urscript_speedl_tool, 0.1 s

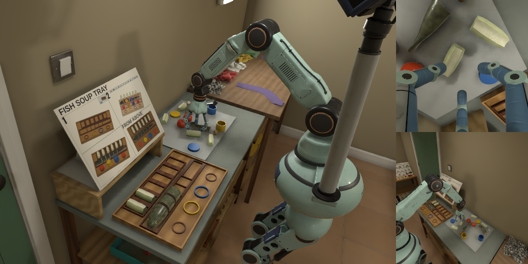R 79 798 1228, -1 100 -1, -8 -1 -100, 58, tips 0 -37 147, 32 19 147, -32 18 147. Base. Camera 885, 6 56 83, 99 -11 0

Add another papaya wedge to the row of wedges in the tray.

speedl(in_tool([-0.002, -0.018, 0.065, 0.00, 0.00, 0.00]), a=5)
rq_move(151)
set_thumb([0.000, 0.000, 0.000])
set_index([0.000, 0.000, 0.000])
set_middle([0.000, 0.000, 0.000])
set_base([0.000, 0.000, 0.00])
